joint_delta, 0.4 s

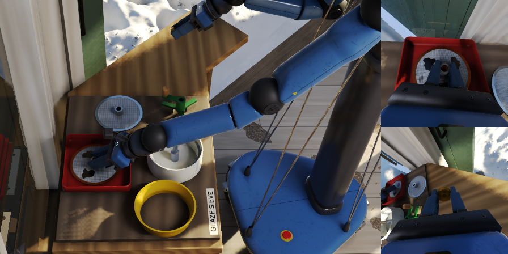R joints 6 -24 131 1 -55 -162, 456 -251 163, 78 -7 -62, -28 -93 -26, 31. L joints -4 35 37 31 -26 140, 769 116 43, 72 -28 -63, -36 -93 0, 23. Torso joints 769. Camera 831 1218 1507, -19 -61 -77, -97 23 6

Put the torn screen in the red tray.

R500500500500500500469 L500501497501501498519
